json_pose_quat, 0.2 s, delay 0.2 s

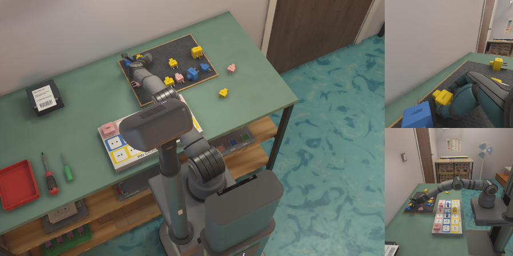R 762 -23 26, 68 17 -71, 24 -97 0, 18, tips 13 17 105, 13 58 105, 5 37 62. Base. Camera -455 269 1415, 48 -21 -85, -44 -90 -3
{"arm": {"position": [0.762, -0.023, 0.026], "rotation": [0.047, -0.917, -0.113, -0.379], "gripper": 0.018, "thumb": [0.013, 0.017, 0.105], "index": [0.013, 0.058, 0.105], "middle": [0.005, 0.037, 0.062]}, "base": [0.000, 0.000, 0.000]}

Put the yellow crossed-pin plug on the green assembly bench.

{"arm": {"position": [0.760, -0.027, 0.066], "gripper": 0.002, "thumb": [0.014, 0.031, 0.101], "index": [0.014, 0.046, 0.102], "middle": [0.006, 0.037, 0.057]}}
